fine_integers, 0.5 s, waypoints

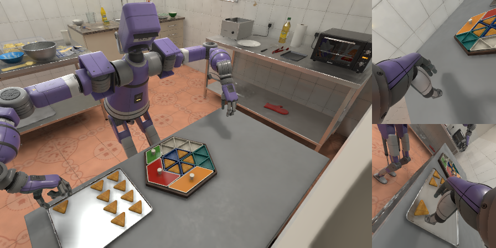R 360 -527 942, 24 1 -97, 2 100 1, 39, tips 16 10 124, 15 84 125, 6 43 74, -10 40 66. L 439 299 1008, 0 0 -100, -94 35 0, 50, tips 15 -15 125, 24 -79 126, 7 -79 125, -10 -40 66. Base. Camera 949 -449 1602, -58 53 -62, 66 75 2
35960,-52724,94227,305,28961,128,3861,1558,996,12422,1464,8375,12487,604,4341,7421,-962,4025,6562,43873,29894,100789,17884,-25787,26,4966,1500,-1454,12460,2415,-7927,12593,652,-7913,12549,-1006,-4003,6588,0,0,0

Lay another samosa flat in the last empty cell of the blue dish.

34323,-53212,89838,-44,29064,11,3849,1553,1023,12422,1462,8358,12486,607,4347,7368,-964,4025,6571,43856,29899,100801,17883,-25787,24,4940,1509,-1431,12460,2413,-7942,12593,618,-7905,12544,-1007,-3995,6587,-7,-3,0
